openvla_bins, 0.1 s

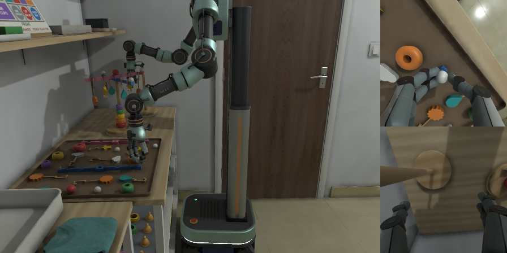R -365 -276 1895, 2 94 33, -7 33 -94, 126, tips 0 -75 146, 12 74 147, -12 74 147. L -209 132 1212, 2 94 34, 72 22 -66, 12, tips 0 14 145, 12 -15 146, -12 -15 146. Base. Camera 1390, -2 -94 -33

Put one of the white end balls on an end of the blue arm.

128 128 128 128 128 128 255 128 128 128 128 128 128 128 128 128 128 128 128 128 128 128 1 128 128 128 128 128 128 128 128 128 128 128 128
